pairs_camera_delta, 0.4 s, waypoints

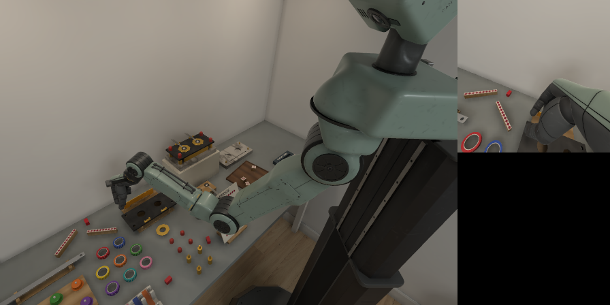R -440 203 984, -19 91 38, -66 -40 64, 9, tips 19 36 149, 21 76 150, 7 53 90, -13 48 79. Base. Camera 931, 5 -79 -62

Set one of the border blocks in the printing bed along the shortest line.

position x=-42 y=+53 z=+1 rotation rx=+0.7 ry=+15.6 rz=+20.6 grip=+1 thumb thumb_x=+0 thumb_y=+0 thumb_z=+0 index index_x=+0 index_y=+0 index_z=+0 middle middle_x=+1 middle_y=+0 middle_z=+0 ring ring_x=+0 ring_y=+0 ring_z=+0 | base forward=+0 left=+0 turn_left=+0.0
